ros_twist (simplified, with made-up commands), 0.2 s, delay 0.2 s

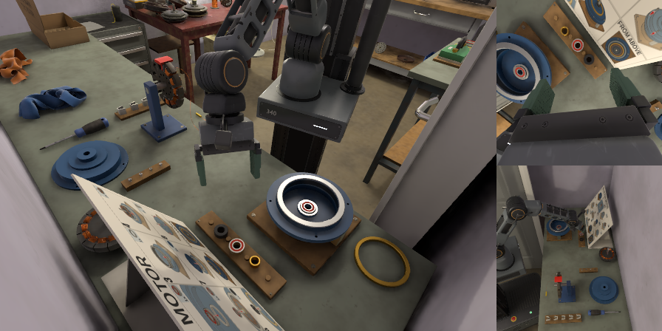R 609 27 167, 30 26 -92, 64 -77 0, 94. Base. Camera 944 213 547, -67 -29 -68, -44 89 5

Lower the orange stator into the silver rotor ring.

twist: {linear: {x: 0.137, y: -0.184, z: 0.036}, angular: {x: 0.25, y: -0.32, z: -0.22}}
gripper: {position: 0.094}
cmd_vel: {linear: {x: 0.000, y: 0.000}, angular: {z: 0.00}}
